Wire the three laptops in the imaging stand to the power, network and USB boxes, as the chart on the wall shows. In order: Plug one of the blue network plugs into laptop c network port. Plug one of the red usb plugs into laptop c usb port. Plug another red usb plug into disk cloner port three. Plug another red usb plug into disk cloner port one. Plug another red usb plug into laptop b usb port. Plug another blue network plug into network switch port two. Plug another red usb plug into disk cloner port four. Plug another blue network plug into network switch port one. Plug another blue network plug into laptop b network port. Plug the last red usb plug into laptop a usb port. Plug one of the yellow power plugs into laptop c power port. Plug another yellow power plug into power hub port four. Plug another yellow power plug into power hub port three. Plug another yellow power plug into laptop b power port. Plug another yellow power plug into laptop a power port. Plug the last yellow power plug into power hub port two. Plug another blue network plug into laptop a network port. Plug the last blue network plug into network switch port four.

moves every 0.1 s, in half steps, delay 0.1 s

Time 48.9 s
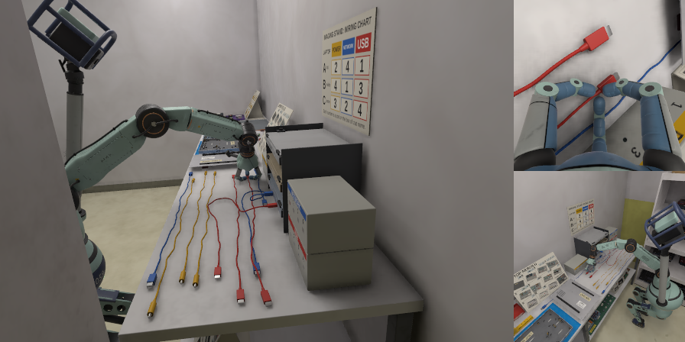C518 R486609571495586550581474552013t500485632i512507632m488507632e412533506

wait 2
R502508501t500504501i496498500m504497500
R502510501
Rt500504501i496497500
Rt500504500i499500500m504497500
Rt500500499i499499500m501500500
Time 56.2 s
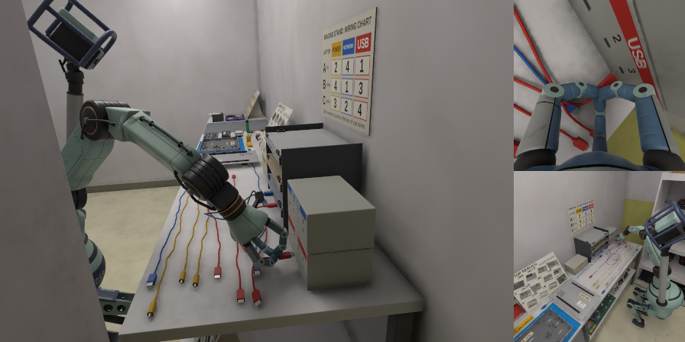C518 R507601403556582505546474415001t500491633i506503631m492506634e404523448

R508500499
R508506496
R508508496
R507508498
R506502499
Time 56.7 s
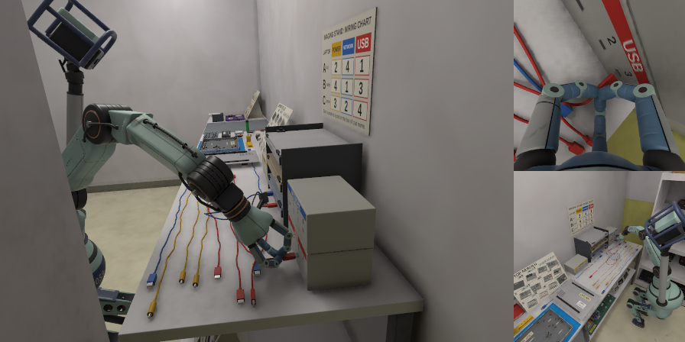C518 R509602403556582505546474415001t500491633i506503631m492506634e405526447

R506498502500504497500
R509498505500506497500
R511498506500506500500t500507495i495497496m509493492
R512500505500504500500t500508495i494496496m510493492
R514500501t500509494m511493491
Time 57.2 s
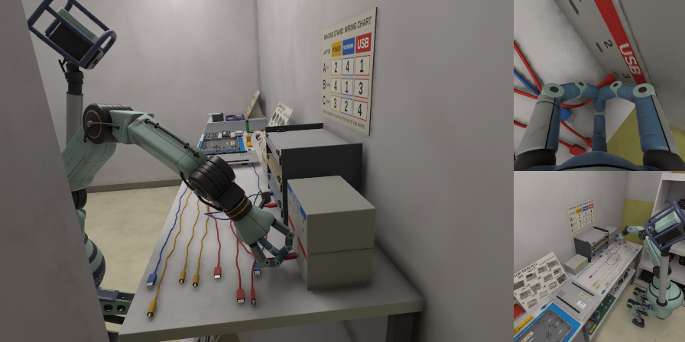C518 R510602403557582503543473413001t500491634i505503630m492505634e406526448

R516500500
R517500501
R514502501
hold
hold
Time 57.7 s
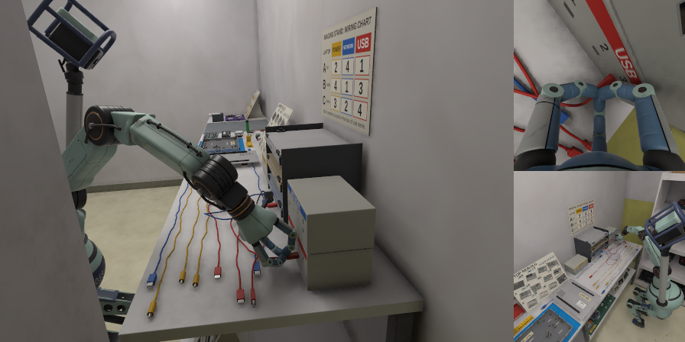C518 R512602404557582503542473413001t500490634i505503630m492505634e407527448

R497500500t500508494i494497496m510494492
R480496499t500501497i501501499m503498495
R460480495t500492498i509505501m494503498
R445462491502504501500t500488500i512507502m489505499
R450466485506518508500t500489501
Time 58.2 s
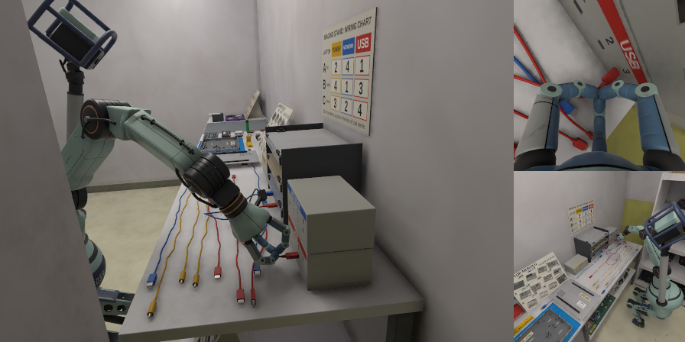C518 R506598403558582502542473413007t500487631i510505630m491505631e404523449

R459480477510534516500i507504502
R471492479512546520500
R478498482512554520500
R486502486509556518500
R486502486504558517500
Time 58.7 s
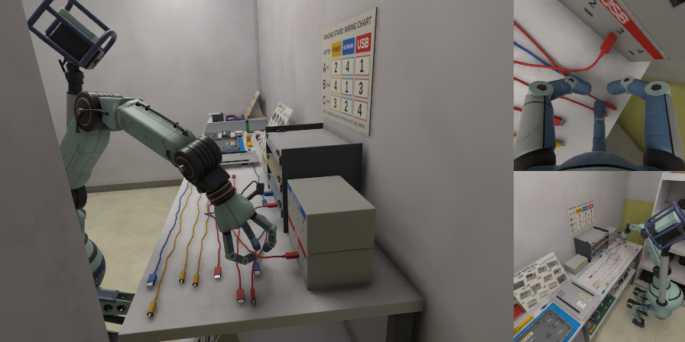C518 R497595398544589491509486401027t500479633i518510633m482510633e400518451

R486502486501560514500
R486502486498562512500
R487504487495560509500
R488504490492560506500
R486506489489560501500
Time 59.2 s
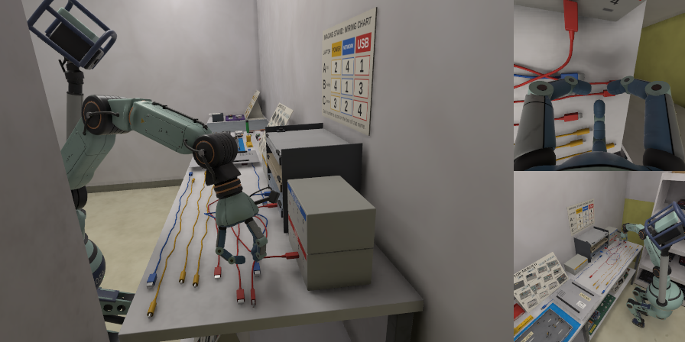C518 R493596393524593472457484411027t500479633i519510633m482510633e403521453

R489508488486558499500
R489508488484552497500
R491510492485546496500
R489516491487536497500
R490524490488528498500
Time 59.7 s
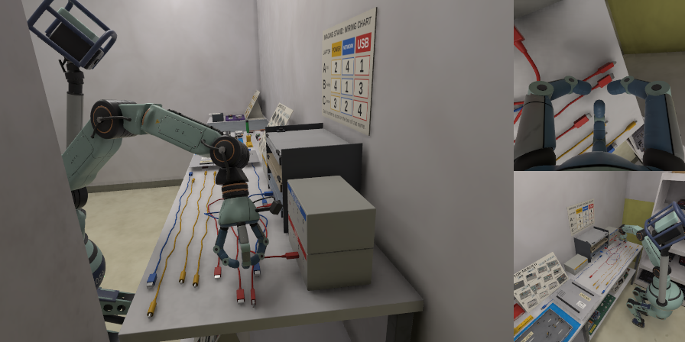C518 R489598390508588453421477444027t500479633i519510633m482510633e407524456

R492530491494516501500
R495532496499506504500
R498520499
hold
R499500502
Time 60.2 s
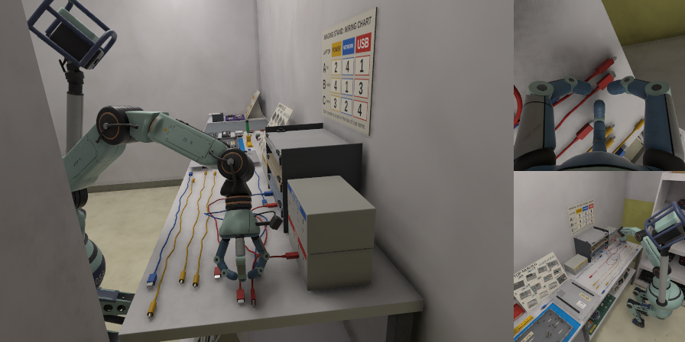C518 R487604388502586449416474453027t500479633i519510633m482510633e410528456

hold
Rt500506500i495498500m504498500
R498502499501498498500
R495506496t500505500i495497500m504498500
R495508493500498500500t500501499i498499498m502499499
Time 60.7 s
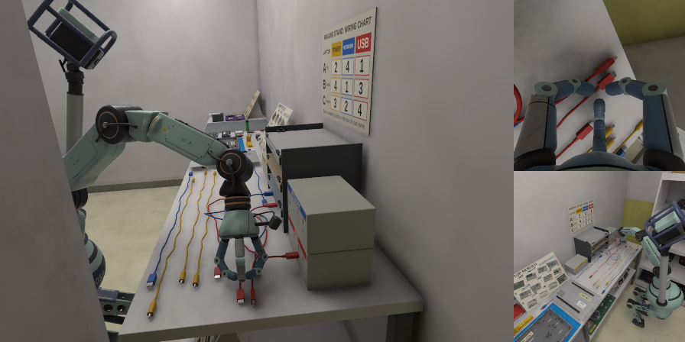C518 R487604388503586449416475452018t500484633i515509633m485509633e410527456

R495508493500496500500t500503498i495497496m505497497
R495508496t500500499i498499499m502499499
R495506496501498498500t500502499i495497498m504497498
R498508496t500498502i502501502m498501502
R497510497t500501500i499499500m501499500
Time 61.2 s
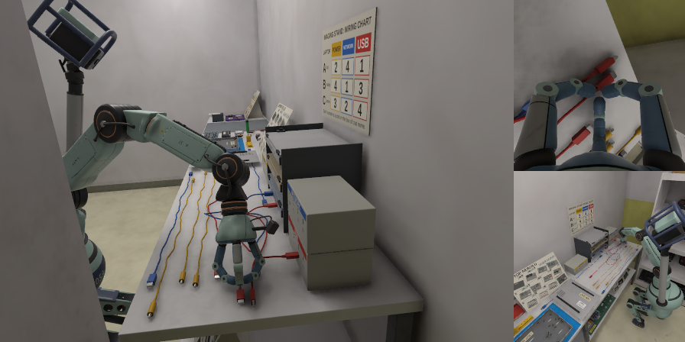C518 R486607387504586450417475450010t500486631i510506630m489506631e409526455

R498512499t500499501i503502502m498501502
R500510500
R500510500
R500510500500498500500t500500501
hold
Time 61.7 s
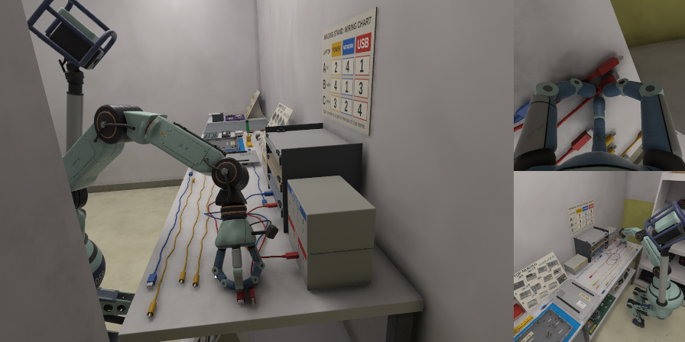C518 R486609386505586450417476450013t500485632i513507632m487507633e409527455

hold
R498508499t500504501i496498500m504498500
R498510499
Rt500505500i496497500m504497500
Rt500505500i496497500m504497500
Rt500505500i496497500m502498500
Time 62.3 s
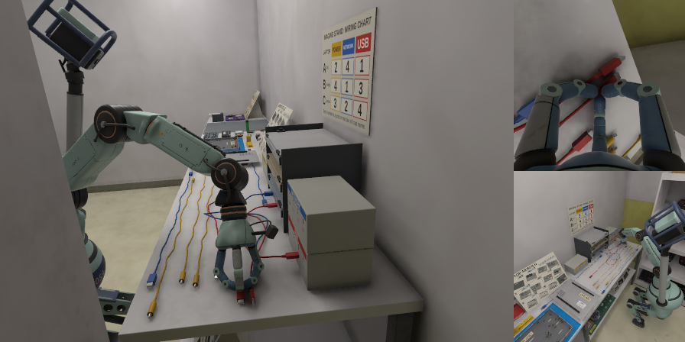C518 R486609387505587450417476449007t500490632i510506633m491506633e409527455

R498508499t500499500i495497500m500500499
R498504499t500499499
R498496499i495497499m500500499
R498484499i494497499
R500472500i495497499
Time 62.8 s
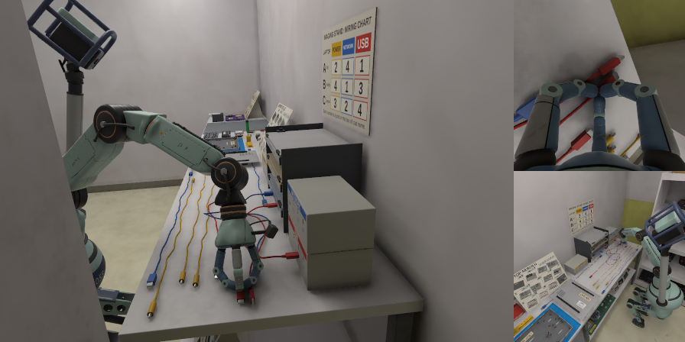C518 R486609386505587450417476449005t500489633i508504633m490506633e409527455

R500468503t500503498i498499498m503498498
R499470504t500506496i496498495m506496495
R500482503t500505497i497498496m506496496
hold
Ri497498498
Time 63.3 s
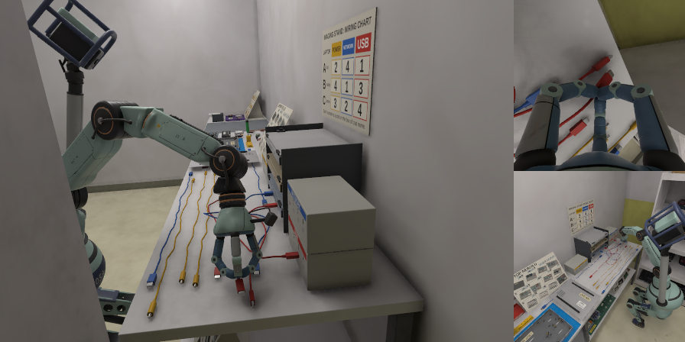C518 R485602387505586450417475449002t500490633i504502631m491507633e408524456

Rt500505497m505495496
R500498500i496498497
hold
R500492503498498499500m506494496
R501478506494494498500t500506497m506494495
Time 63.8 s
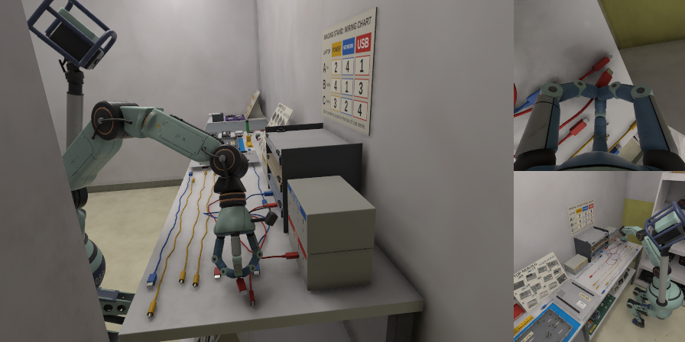C518 R486602387505587450417475449001t500490633i504502631m492507633e408524456

R501464508487486494500
R502456510478476492500t500506496i495497496
R504452517475466490500t500506496m506493495
R506450528473456488500
R507458539473450488500i494497496
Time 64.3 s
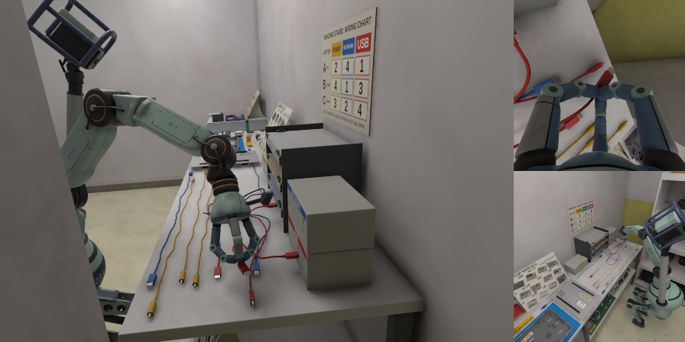C518 R487592389519578440426472439001t500490633i504502631m492507633e400515462

R511474550478446489500m506492494
R513496557484442492500t500507495i493496495m507492494
R514512561489440494500t500507496i492495494m509495494
R514524558495442496500
R508520535500462500500
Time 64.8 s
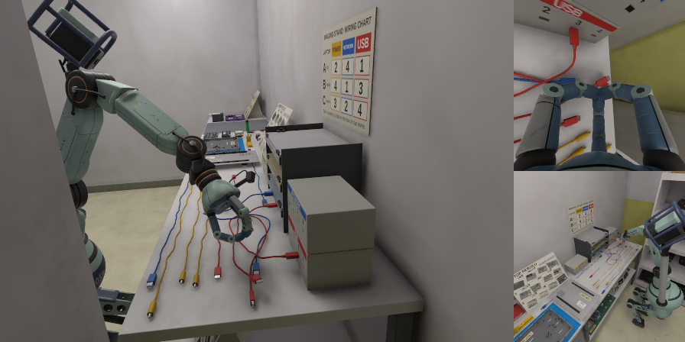C518 R491586403556563447461464416000t500492632i504502632m492503632e387504469

R501510511m509496493
hold
Ri492495494m509496494
R500500500t500503498i497498497m504499497
R496502492502506501500t500500499i499500498m501500498
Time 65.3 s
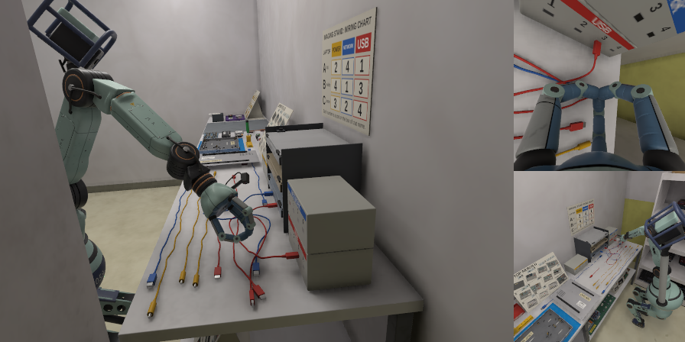C518 R492589408564563457475463410000t500492632i504503632m493503632e386504469

R491506480500516503500t500493500i507504500m495503499
R490510471501528506500t500487501i513508501m489506500
R493510471504538508500t500488500i513508501m489506501
R497512469508548509500
R501512467512552510500
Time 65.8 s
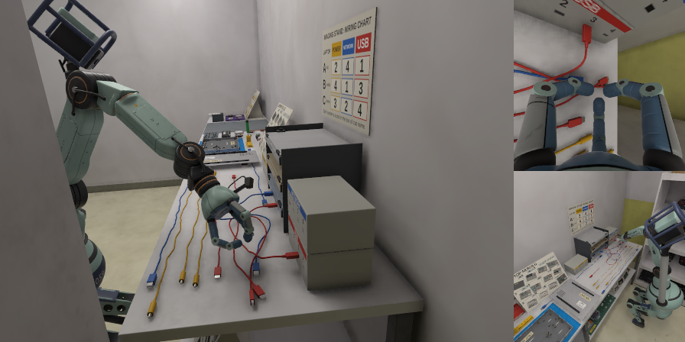C518 R490591403552566446460464416020t500481633i514509632m484508632e389506468

R510512466516554508500m499501500
R515512469519554508500i500499500
R517514473521548507500t500501500i500499500m501500500
R516518477521540507500
R514524483519530505500
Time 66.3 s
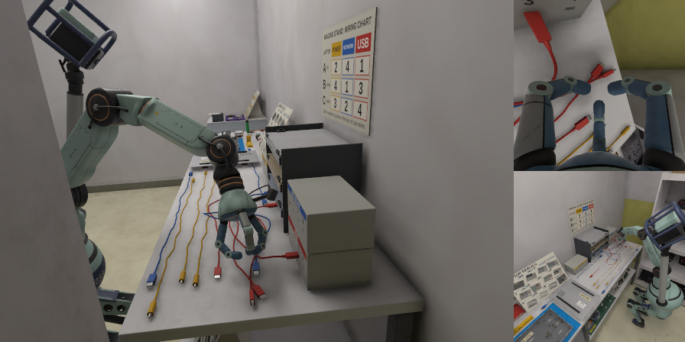C518 R492594394519579441427471438028t500478632i518511632m481511633e403518462

R511532486517524504500
R508534491510514503500
R504534495505506504500
R500522500
R500510500
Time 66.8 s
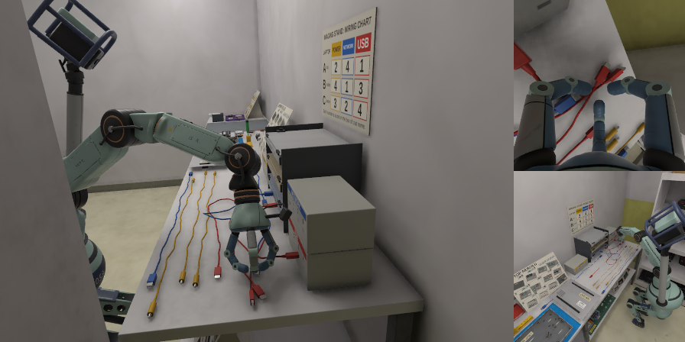C518 R494603391505586449417475450027t500479632i518511632m482510633e413531456

R500502500500498500500
hold
Rt500502500i498499500m502499500
R497490503t500504500i496498500m504498500
R495474506502500501500t500501500i499500500m501500499
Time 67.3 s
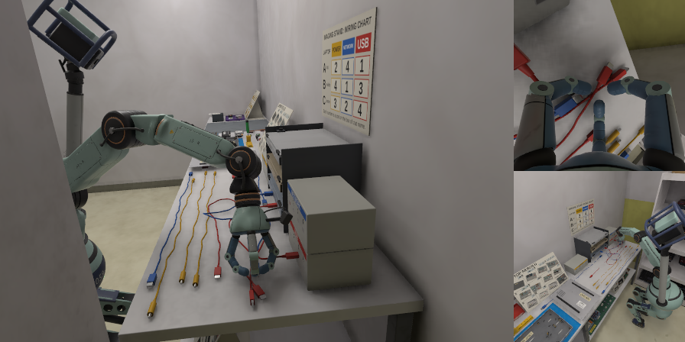C518 R494604391505586450418475449026t500479632i518510632m482510633e413531456

R489474517509502502500t500502499i496498498m504498498
R483484527520504501500t500499500i499500500m501500500
R480492530528506500500t500502499i496498498m504498498
R477496531534508500500t500504498i494496497m506496497
R479500529535506498500t500500501i500500501m500500501
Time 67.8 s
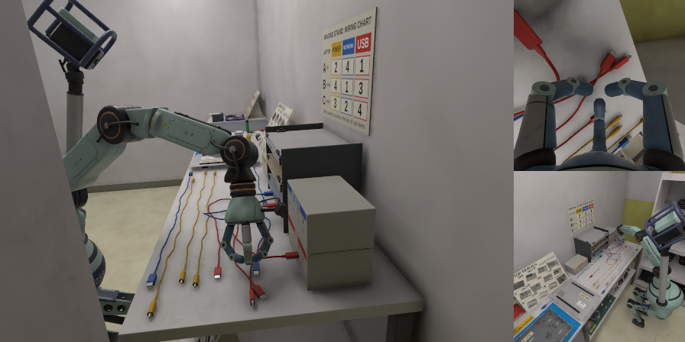C518 R490599397503592461416481449019t500482632i514509632m486509632e410527456

R481500526535506498500t500500501i500500501m500500501
R484502523533504498500i503502503m497502503
R486508520530504499500m498501501
R488514518523502501500
R489522517519502502500
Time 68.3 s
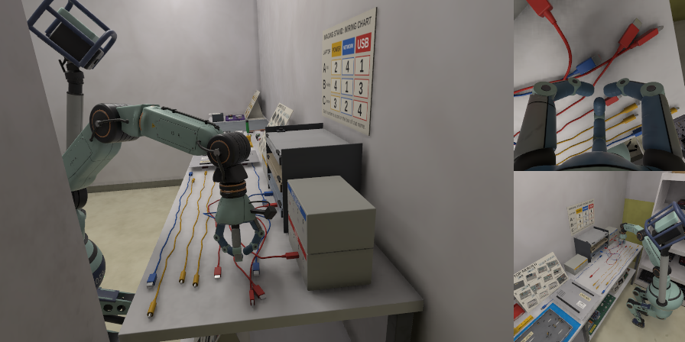C518 R485600404503599490414498449017t500483632i514508632m487508632e408526452

R493526512513500503500
R496528505507500504500
R499522502
R500510500500500503500
hold
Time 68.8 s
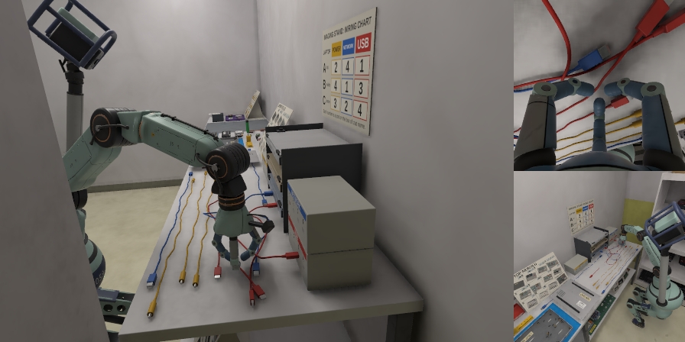C518 R483607407501600500413500450017t500483632i514508633m486508632e409528450

hold
R500500500
R500504500
R500510500
R502512501
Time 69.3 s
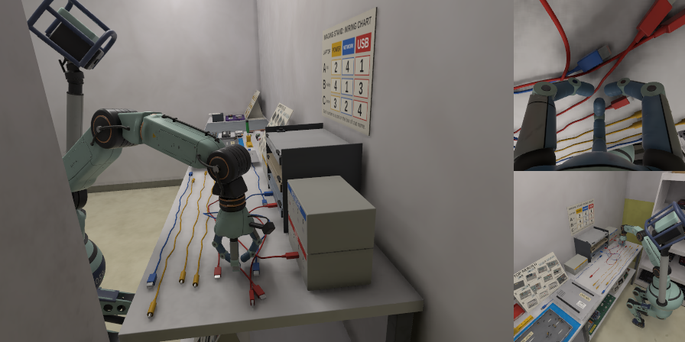C518 R483607407500600499413500450017t500483632i514508633m486508632e409529450

R502510501
R500510500
R498512499
R500512500
R500510500
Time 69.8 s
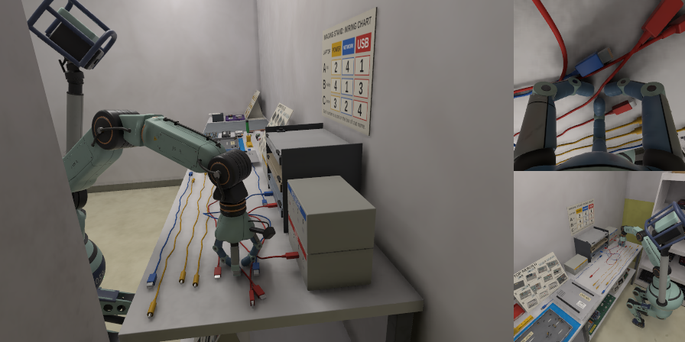C518 R484610407500600499413500450017t500483632i514508633m486508632e410530450

Rt500501501
R500500500
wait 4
Ri500499500
Rt500502500i498498500m502499500
Rt500505500i496497500m504498501
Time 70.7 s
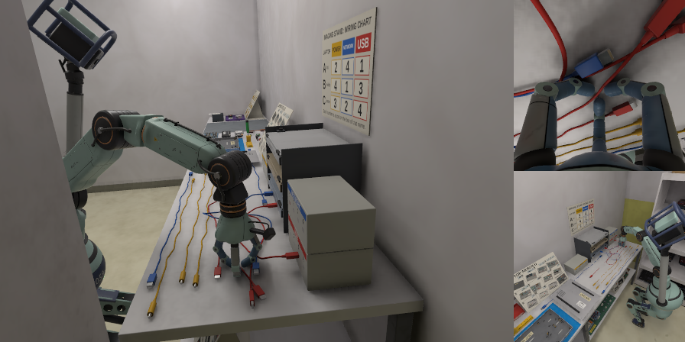C518 R484611407500600500413500450017t500484633i514508633m486508632e410530450

R500502500i496498500
Rt500505500i495498500m504498500
Rt500505500i495498500m505497500
Rt500505500i495497500
R500504500t500505500i495497500m505497500
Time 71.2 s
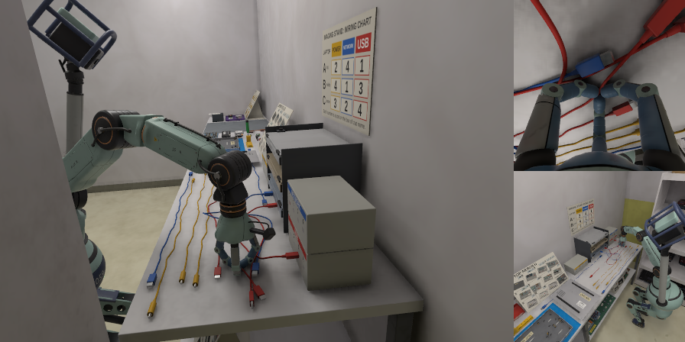C518 R484611407500600499413500450005t500491633i509506633m491505633e410530450

R500504500t500501499i499499499m505497499
Rt500502498i497498498m503498498
R500504500t500505496i494496495m506497495
Rt500507496i492495494m508496494
hold
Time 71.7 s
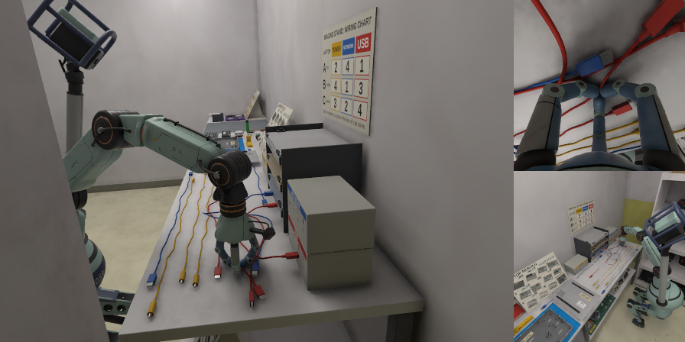C518 R483610407500600499413500450003t500491633i509505634m492505634e410530450

hold
hold
hold
hold
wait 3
R500494500
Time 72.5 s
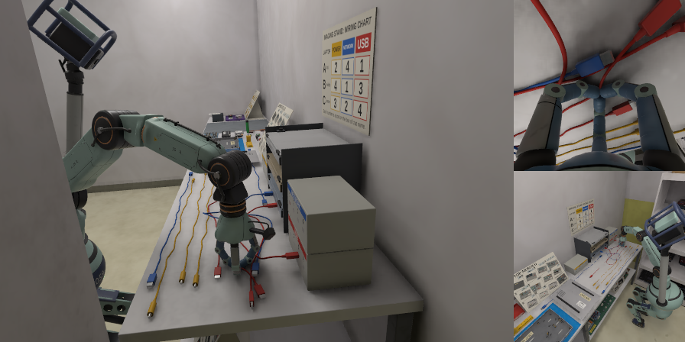C518 R484611407500600499413500450002t500492633i508505633m492505633e410530450

R500486500
R500480500
R500480500
R500482500
R500484500
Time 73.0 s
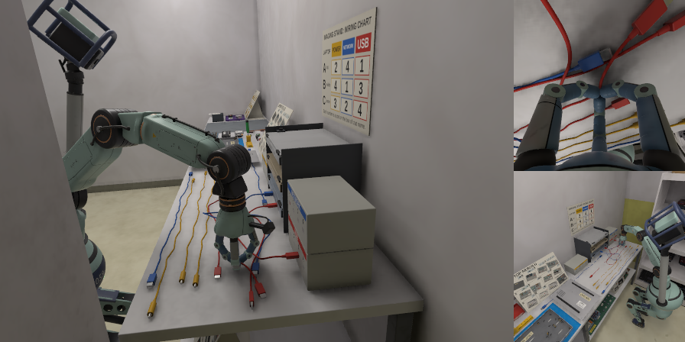C518 R483607407500600499413500450002t500492633i508505633m492505633e409529450

R501488498
hold
R500500500
hold
hold
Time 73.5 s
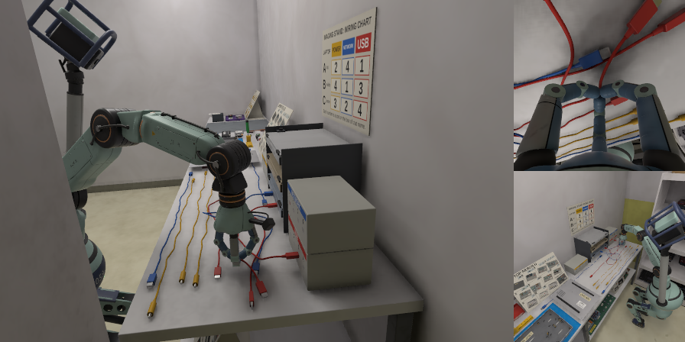C518 R483605407500600499413500450002t500492633i508505633m492505633e409529450

hold
hold
R500488503501506498500
R498476506500512500500
R495470506500514500500
